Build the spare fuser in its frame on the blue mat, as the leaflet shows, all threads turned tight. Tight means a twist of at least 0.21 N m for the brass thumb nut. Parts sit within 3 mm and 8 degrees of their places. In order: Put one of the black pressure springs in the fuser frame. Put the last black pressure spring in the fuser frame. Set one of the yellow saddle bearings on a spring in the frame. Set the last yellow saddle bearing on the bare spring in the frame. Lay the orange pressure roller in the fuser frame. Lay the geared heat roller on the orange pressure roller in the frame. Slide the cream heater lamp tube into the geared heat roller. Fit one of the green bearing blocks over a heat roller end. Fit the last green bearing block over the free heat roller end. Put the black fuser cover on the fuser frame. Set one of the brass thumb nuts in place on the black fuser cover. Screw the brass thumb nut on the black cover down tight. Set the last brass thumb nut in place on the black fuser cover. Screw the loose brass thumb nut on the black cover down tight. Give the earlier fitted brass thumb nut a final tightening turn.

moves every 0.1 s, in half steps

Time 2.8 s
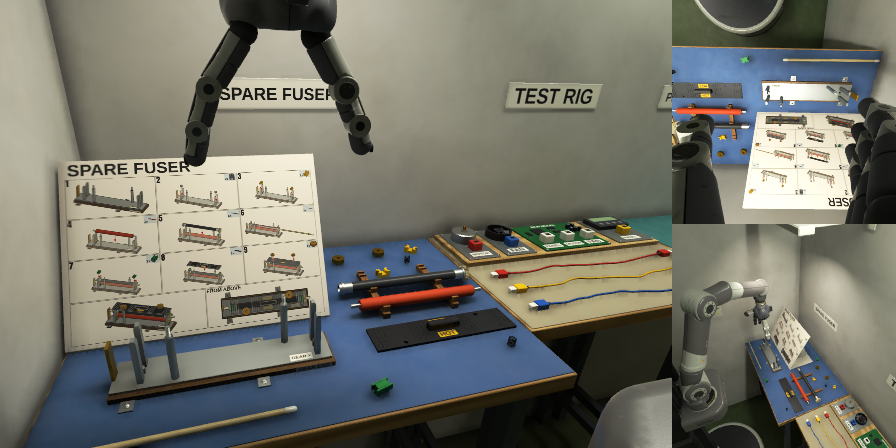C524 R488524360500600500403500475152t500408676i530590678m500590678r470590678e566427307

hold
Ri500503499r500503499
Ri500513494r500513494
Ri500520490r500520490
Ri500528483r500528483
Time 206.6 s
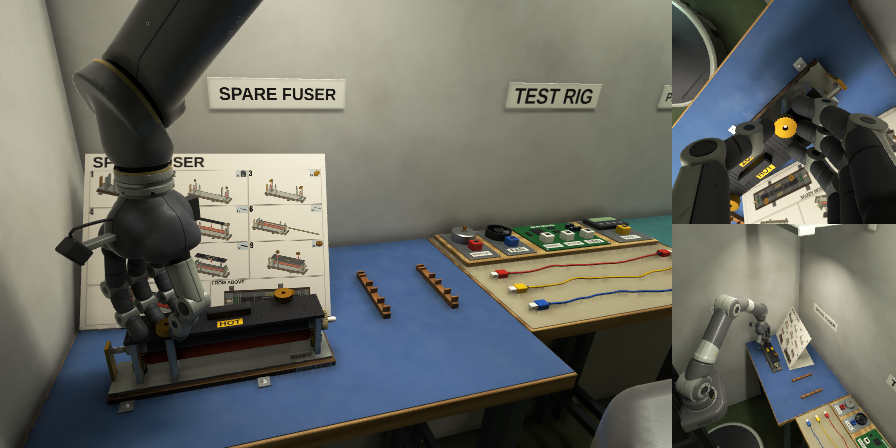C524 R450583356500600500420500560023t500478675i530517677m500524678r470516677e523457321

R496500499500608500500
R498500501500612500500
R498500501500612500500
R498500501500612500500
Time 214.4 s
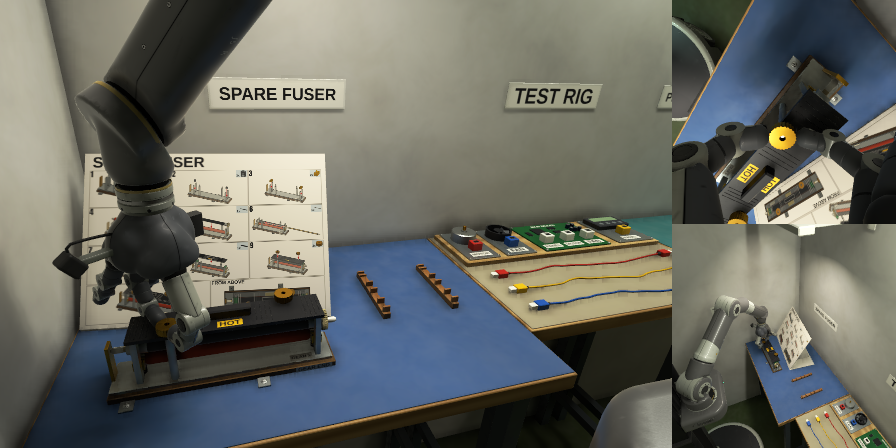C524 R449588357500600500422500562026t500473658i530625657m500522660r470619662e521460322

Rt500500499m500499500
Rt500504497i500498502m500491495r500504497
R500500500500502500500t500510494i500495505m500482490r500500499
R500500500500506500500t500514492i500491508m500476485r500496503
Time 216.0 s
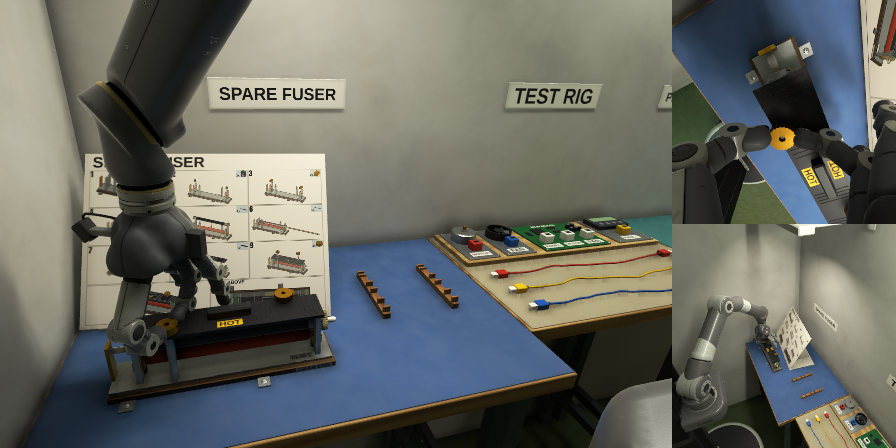C524 R449588357500600500521500598021t500475657i530603673m500519659r470596676e516460312

hold
R500498500500502500500
Ri500498501
Rt500514493m500477487
Rt500507497i500499500m500488495
Rt500499500i500501499m500499500
R500496498t500498500i500502499m500501500
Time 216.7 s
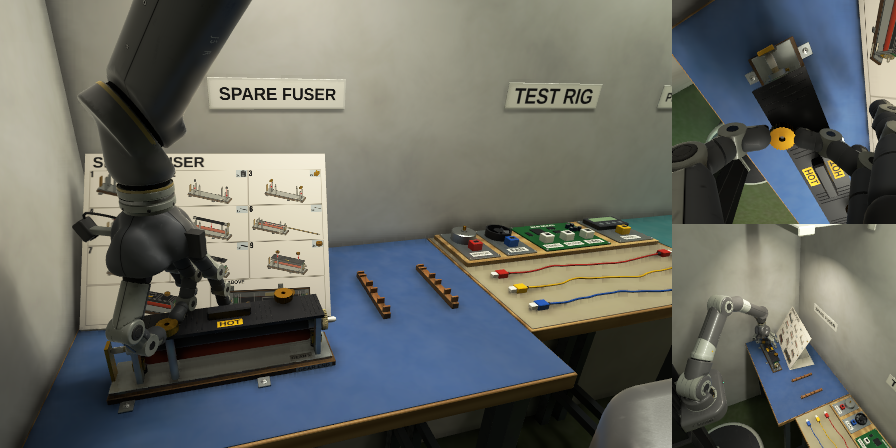C524 R449588357500600500521500598022t500474657i530601674m500520660r470594676e516460312

R500496498t500497500m500502500
R502488500t500497500m500502499
R504474501500502500500t500494500i500507496m500507499r500510495
R513464507500512500500t500497500i500514491m500508499r500519489
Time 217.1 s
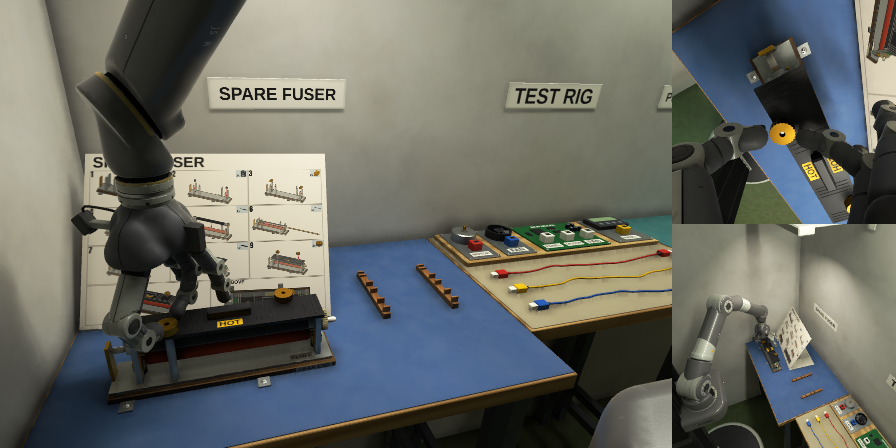C524 R450585357500600500522500597030t500471657i530604672m500524660r470596675e517458311

R525458515500524500500t500501500i500514491m500502500r500520488
R543470525500538500500t500500501i500510492m500501501r500519488
R561490536500554500500i500506495r500513491
R576506544500570500500i500505496r500508494
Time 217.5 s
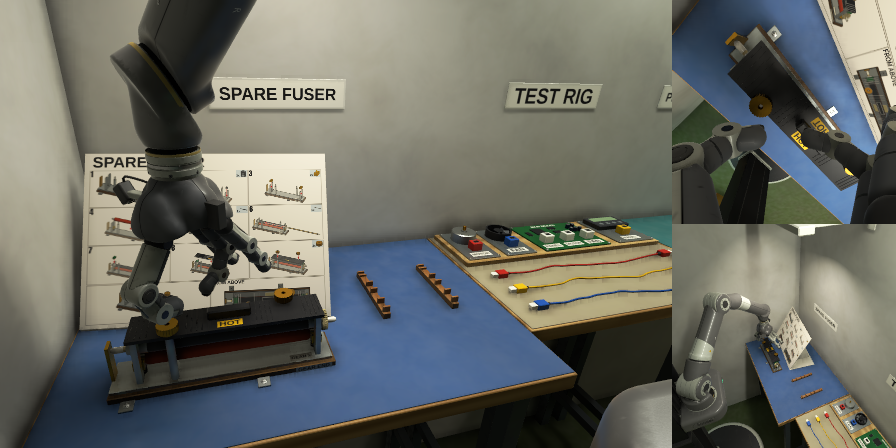C524 R459579362500600500550500587035t500469658i530616665m500528660r470621660e521453310

R586508550500580500500i500505496
R588508551498580500500i500505496r500501499
R583508548499574498500i500505495r500501499
R566512539500562498500
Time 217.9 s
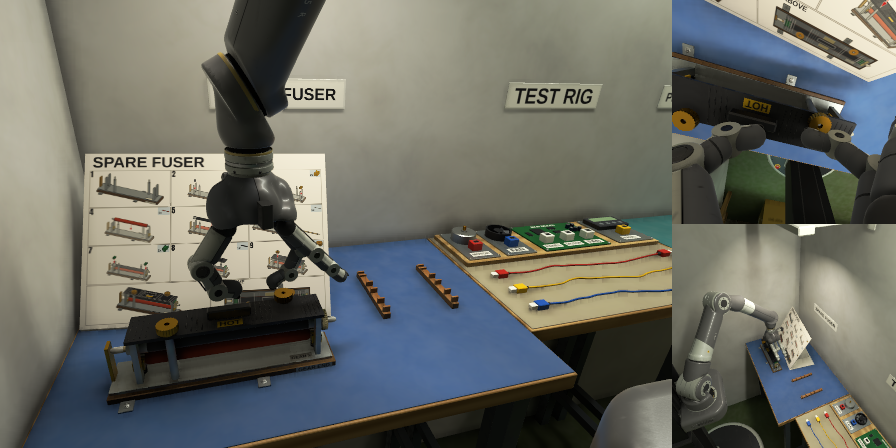C524 R478581373500600499590500543036t500469658i530621660m500528660r470623658e525450312

R549518529500546500500t500502500m500499500
R531526518500528498500t500506500m500495500
R516534510500512498500
R504526501m500495500
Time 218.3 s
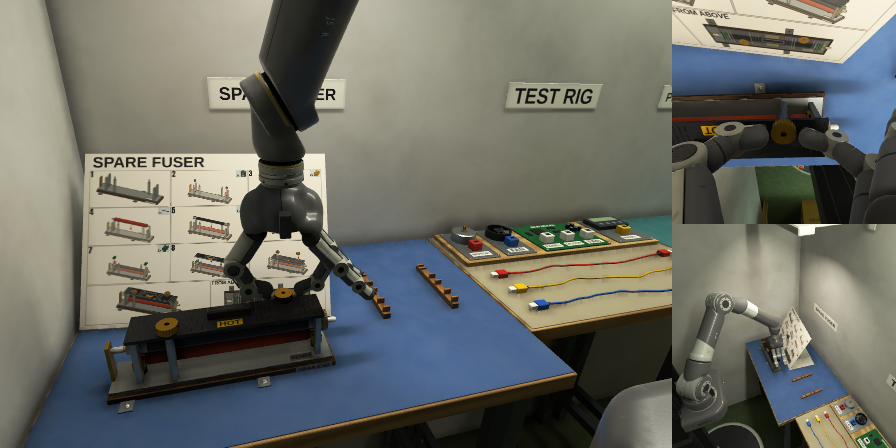C524 R485587377500600499598500520028t500473658i530619662m500525660r470623659e524452314

R502512499502500500500t500503500m500495500
Rt500498500m500495500
R502500500t500502498i500505496m500495497r500501499
Rt500508495i500501499m500486492r500498502
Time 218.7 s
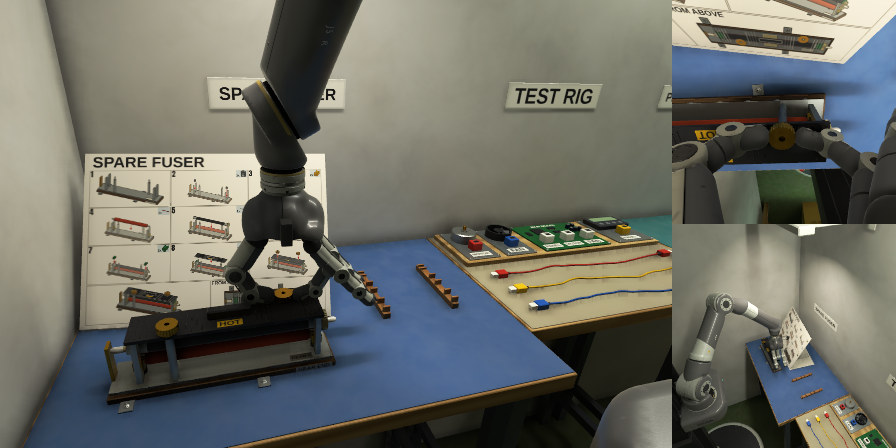C524 R485588377500600500598500520025t500473658i530620661m500521660r470623659e523453314

R500500500500502500500t500515492i500497502m500479487r500494505
R500498500500506500500t500515492i500493505m500478487r500491507
R500498500500520500500t500516493i500494505m500477488r500491507
R500498500500542500500i500497502r500494504
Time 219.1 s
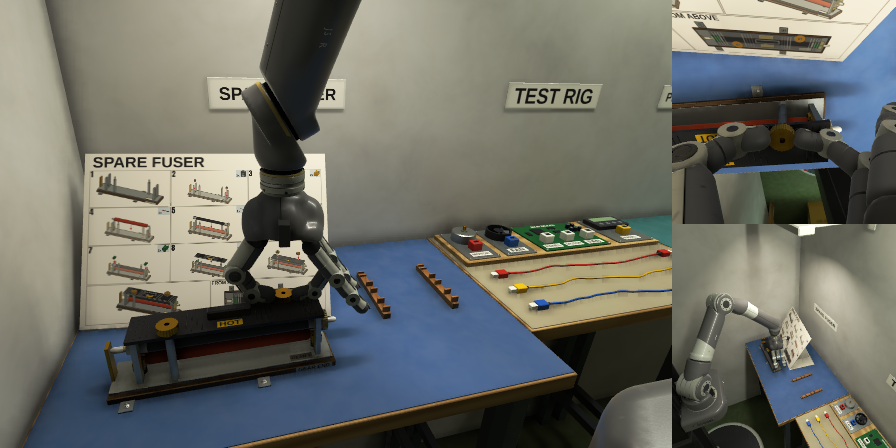C524 R485588377500600500599500512021t500475657i530610669m500519659r470612668e523453313

R500498498500554500500i500499501r500497502
R500498498500556500500
R500498498500556500500i500497502
R500500500500556500500
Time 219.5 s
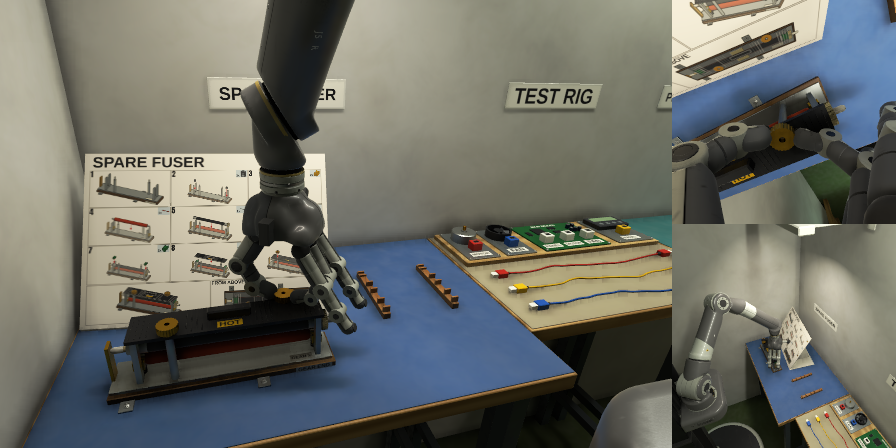C524 R485588377500600500597500475020t500475657i530609669m500519659r470606672e519455310

R500498500500556500500
R500498500500556500500
R500500500500556500500
R500500500500556500500
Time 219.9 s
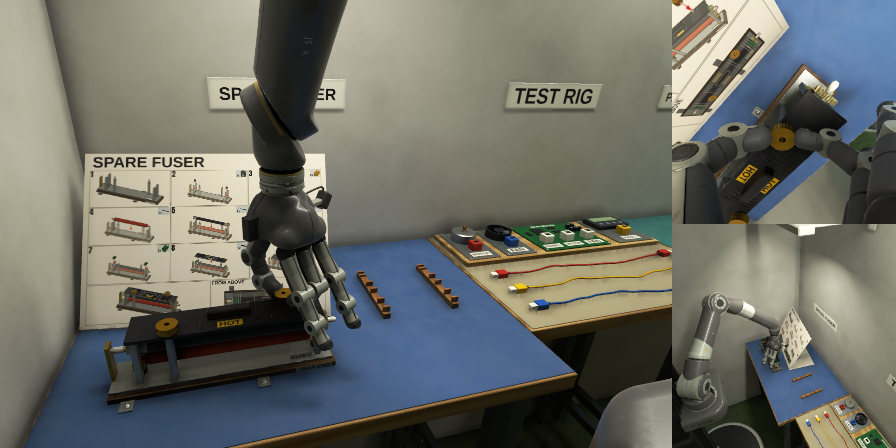C524 R485588377500600500574500433021t500475657i530607671m500519659r470606672e515457306

R500500500500540500500
R499500498500518500500
hold
hold
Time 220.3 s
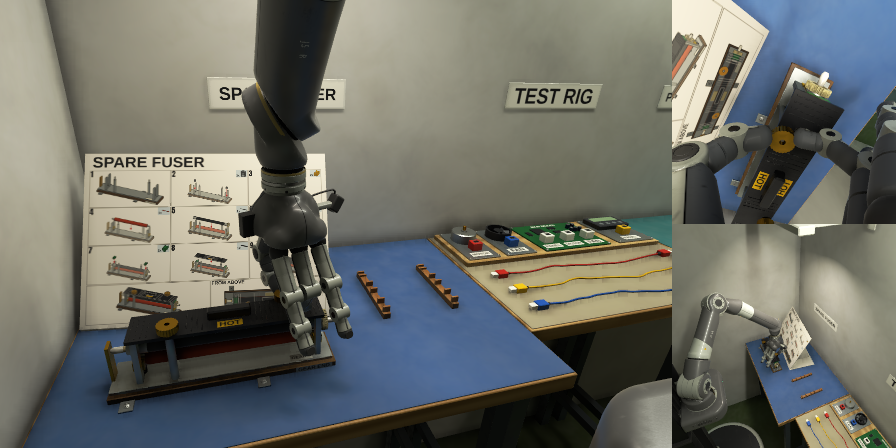C524 R486588378500600500560500420020t500476657i530607671m500519659r470606672e513459304

R495498497t500510495m500483492r500501499
Rt500503499m500494498r500501500
R495496497t500499500m500501500
R497494497t500498500m500501500r500502499
R499484498t500497499m500502499
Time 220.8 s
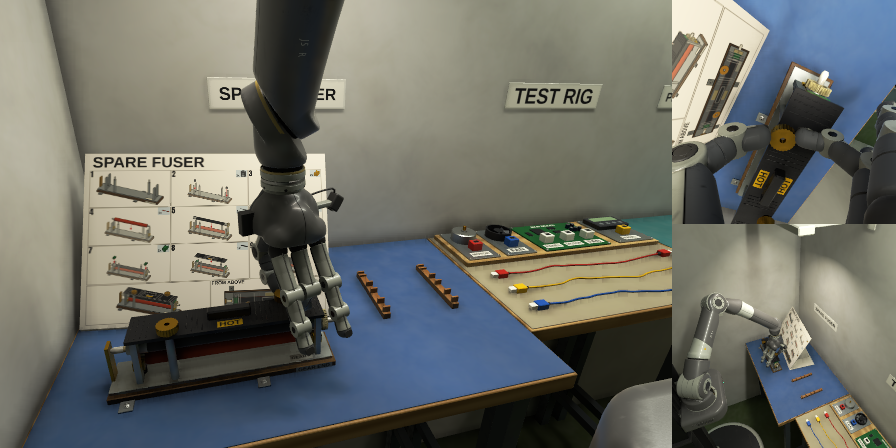C524 R486587377500600500560500420024t500474658i530607671m500522660r470606672e514458304

R504468499t500496499i500501499m500504499
R519446505t500494500i500509493m500508499r500509493
R534428511t500496500i500511492m500506500r500514490
R544424513i500513490r500514490
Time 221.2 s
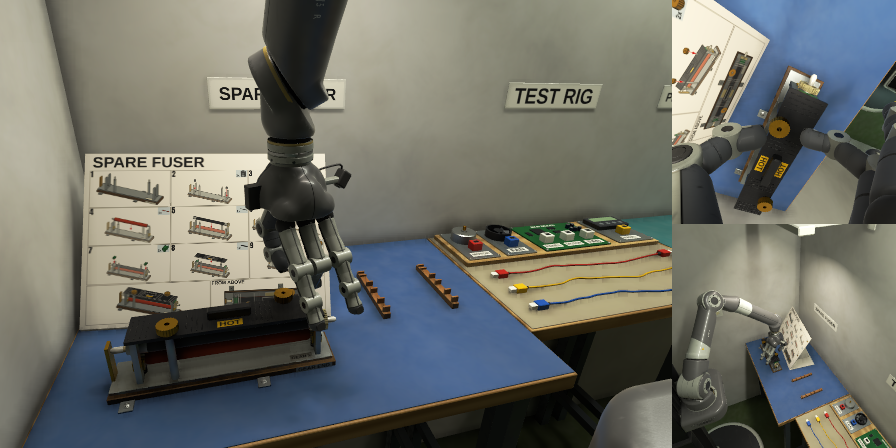C524 R489576378500600500561500421036t500469657i530613666m500528659r470613666e519452302

R544430513i500510492r500510492
R532448510i500507494r500506495
R521466507t500500501
R510484502i500502498r500503497
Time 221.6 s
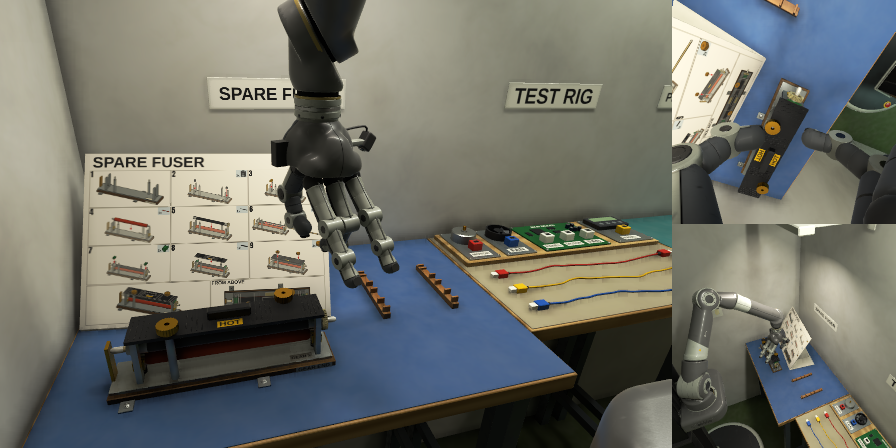C524 R497564380500600500561500421037t500468657i530623658m500529660r470623659e526445300

hold
Ri500501499
Rr500504497
Rt500501500r500503497
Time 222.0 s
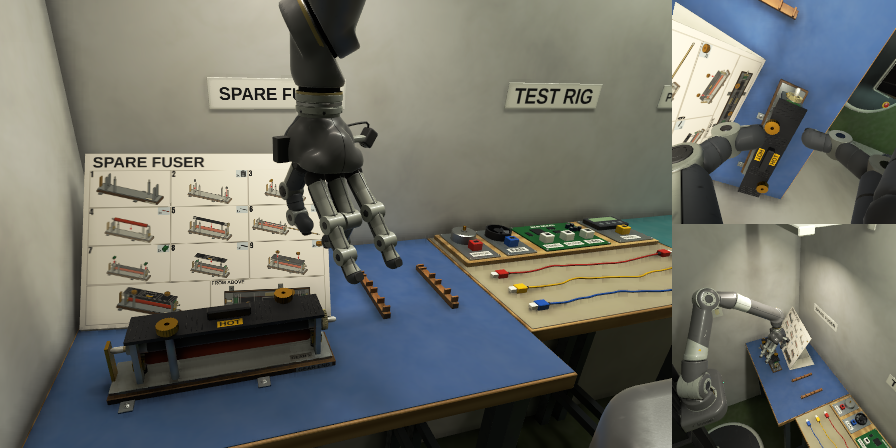C524 R497563381500600500561500421037t500468658i530624657m500529660r470622659e526445300

R494508499500492500500
R489518495500480500500
R481530493500468500500
R473542493500456500500
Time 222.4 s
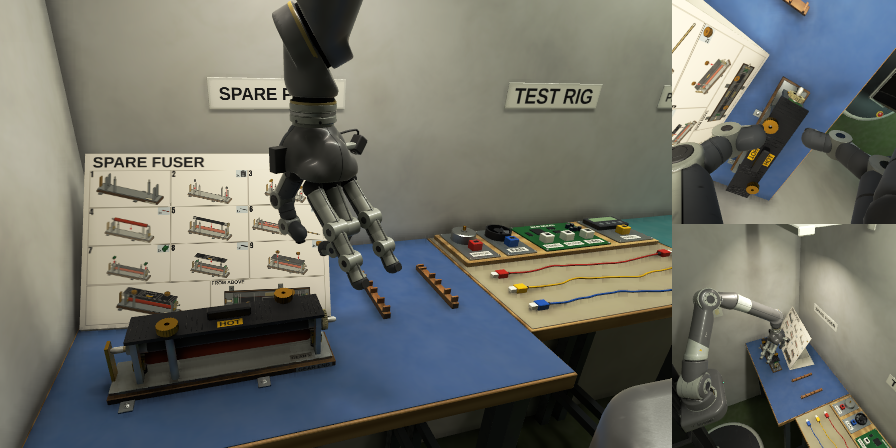C524 R495567380500600500572500430036t500469658i530624657m500529660r470624657e525446302

R465554491500444502500
R461560490500438502500
R468560490502446500500
R477556492502462500500t500504500m500496501
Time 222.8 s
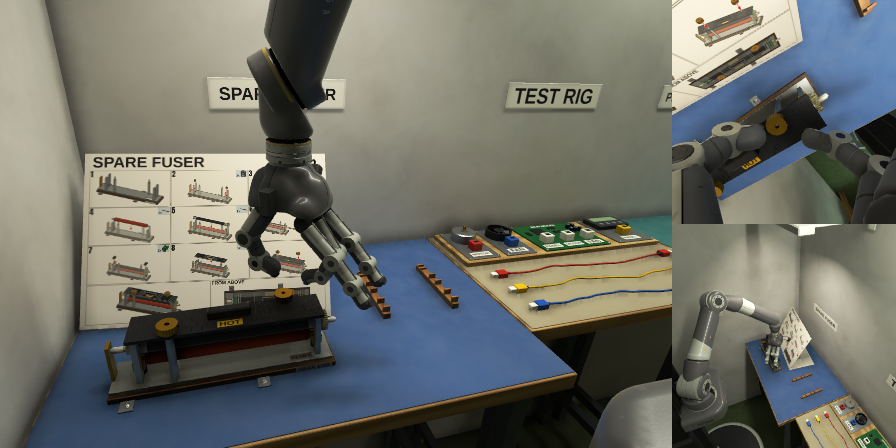C524 R488579378500600499593499463036t500469658i530624657m500529660r470624657e521451307

R487546495500478502500t500505500
R496534499500492502500m500495500
R500518500t500503500m500495500
Rt500503500m500495500
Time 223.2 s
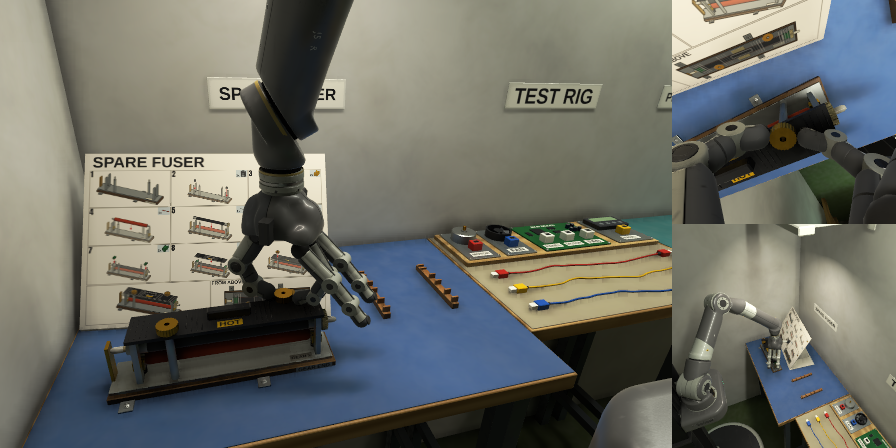C524 R485588377500600500597500477027t500473658i530624657m500523660r470624657e519455310

Rt500498500m500495500
Rt500501498i500499501m500496498r500499501
Rt500507495i500494505m500487493r500494505
R498500500500504500500t500514493i500493506m500479488r500493506
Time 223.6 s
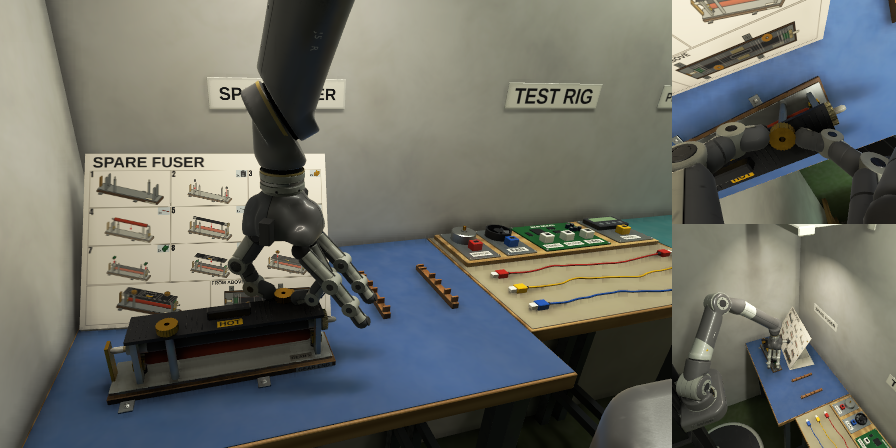C524 R485588377500600500597500476023t500474657i530623658m500520659r470623658e519455310

R498500500500510500500t500515493i500492506m500478487r500492506
R500498500500530500500t500515493i500492506m500477487r500492506
R500498500500548500500i500492506r500492506
R500498500500554500500t500515493i500492505r500492505
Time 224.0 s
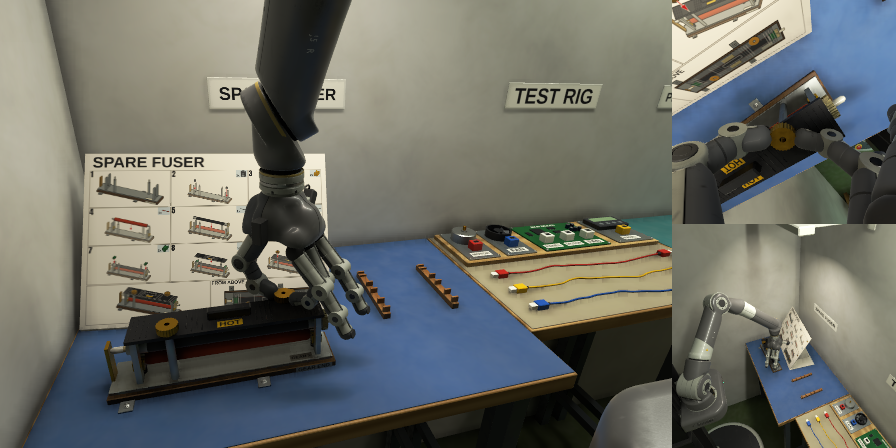C524 R485588377500600500590500456021t500476657i530613666m500520659r470613666e517456308

R501498502500556500500i500492505r500492505
R501500502500558500500i500492505r500492505
R500500500500556500500i500492505r500492505
R499500498500556500500i500492504r500492504
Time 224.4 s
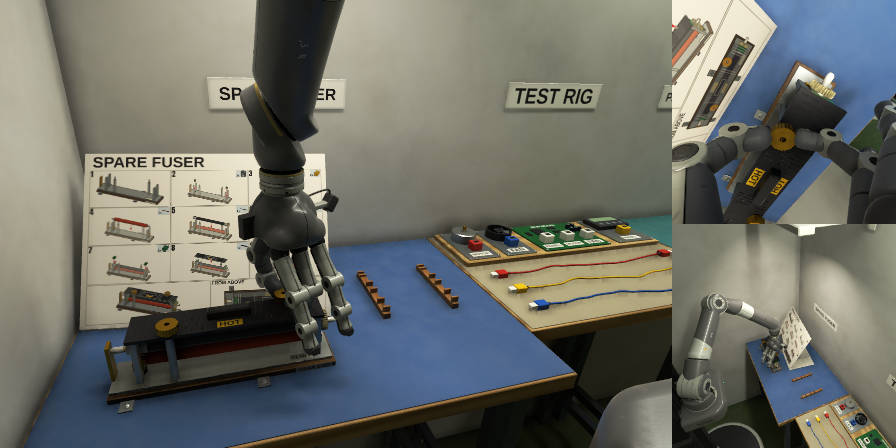C524 R485588377500600500564500423021t500476657i530603672m500520659r470603672e513459304

R500500500500558500500i500493503r500493503
R499500498500558500500i500494503r500495502
R493500496500552500500r500496502e476522473
R494500499500532500500e481518479
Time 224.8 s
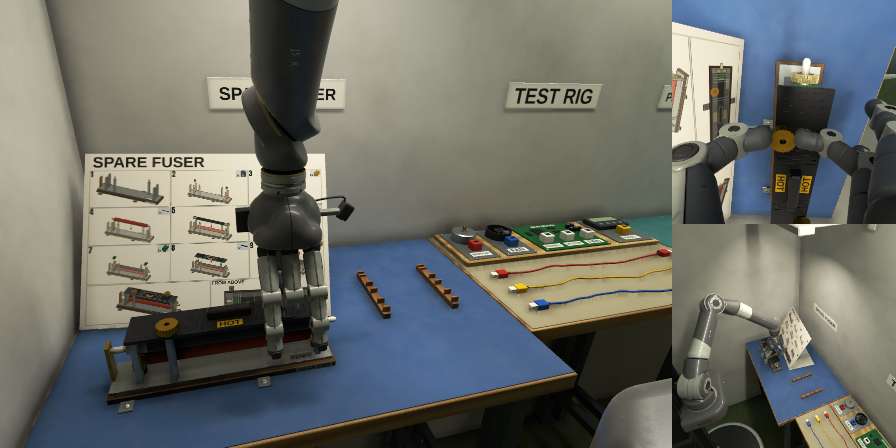C524 R485588377500600500526500403020t500476657i530596676m500520659r470596676e509462300

hold
hold
R498498500t500511495m500482491
Rt500504499m500493498e492508490
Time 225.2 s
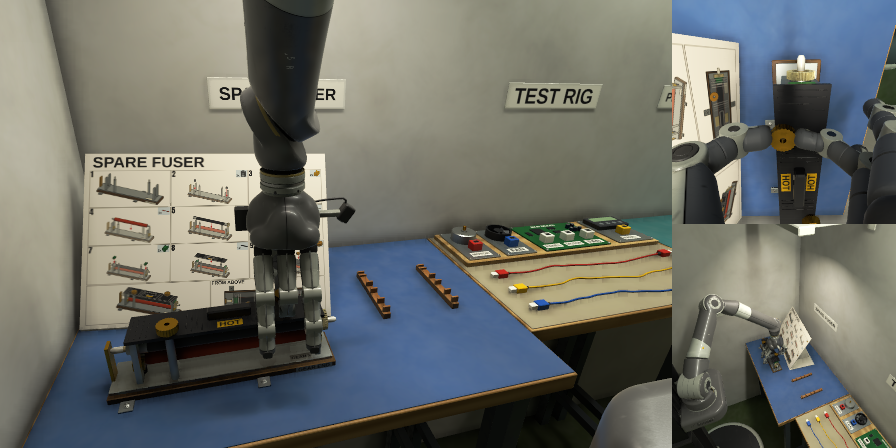C524 R485588377500600500522500402021t500476657i530595676m500520659r470594677e508463299

R499496498t500499500m500500501
R499494498t500498500m500501500e491508487
R500484500t500497499m500503499e497500487
R506468501t500497499m500503499e508486492
